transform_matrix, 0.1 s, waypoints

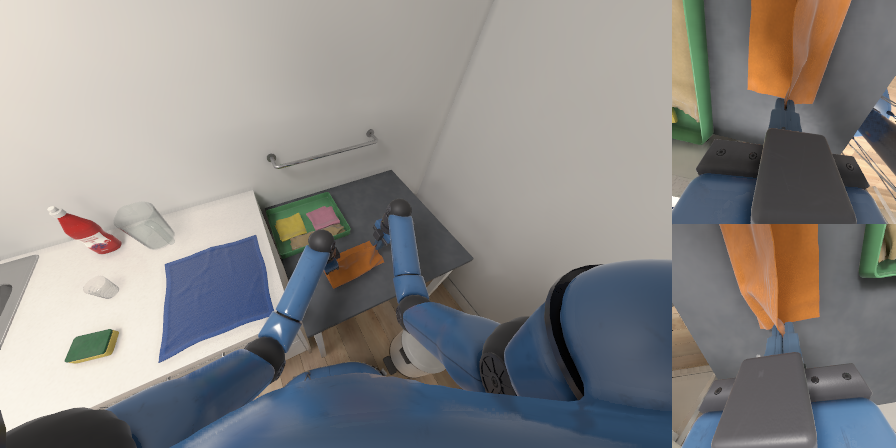R 556 -267 863, 5 14 -99, 95 29 9, 5. L 493 -56 863, 13 -9 -99, -95 -29 -10, 2. Base. Head -10 52. Camera 105 -13 1631, 60 -11 -79, -17 -98 0
right matrix: -0.296 0.954 0.052 0.556 0.947 0.287 0.144 -0.267 0.122 0.092 -0.988 0.863; gripper: 0.005
left matrix: 0.276 -0.953 0.127 0.493 -0.953 -0.288 -0.092 -0.056 0.124 -0.096 -0.988 0.863; gripper: 0.002
base: 0.000 0.000 0.000
head: -0.176 0.909

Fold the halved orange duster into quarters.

right matrix: -0.296 0.954 0.049 0.566 0.948 0.287 0.141 -0.264 0.120 0.088 -0.989 0.853
left matrix: 0.281 -0.956 0.081 0.504 -0.952 -0.289 -0.102 -0.052 0.121 -0.049 -0.992 0.853; gripper: 0.003
